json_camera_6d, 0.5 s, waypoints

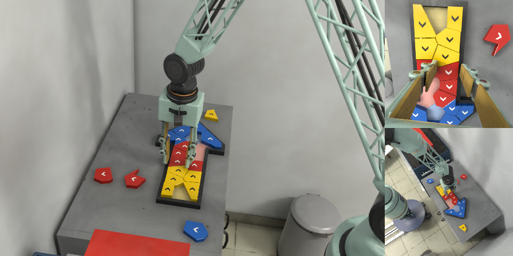R -49 96 1249, -8 79 61, -97 -20 13, 59. Base. Camera 886, 8 -80 -60
{"arm": {"position": [-0.049, 0.096, 1.249], "rotation": [-0.224, 0.578, -0.785, -0.971, -0.198, 0.132], "gripper": 0.059}, "base": [0.000, 0.000, 0.000]}

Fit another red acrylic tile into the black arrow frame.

{"arm": {"position": [-0.093, 0.088, 1.213], "rotation": [-0.030, 0.604, -0.796, -0.997, -0.078, -0.022], "gripper": 0.076}, "base": [0.000, 0.000, 0.000]}
